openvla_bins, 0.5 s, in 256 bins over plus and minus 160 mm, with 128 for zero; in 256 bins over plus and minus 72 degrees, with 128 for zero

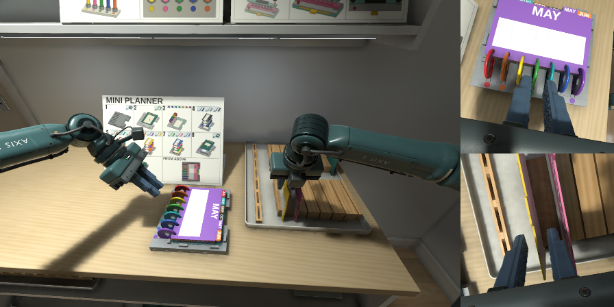R 153 84 534, 4 57 82, 100 2 -6, 24. L -194 91 516, 59 67 44, -6 59 -81, 15. Base. Head -6 35. Camera 491, 0 -82 -57

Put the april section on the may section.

128 130 130 128 129 129 0 128 128 128 128 128 128 35 128 128 128 128 128
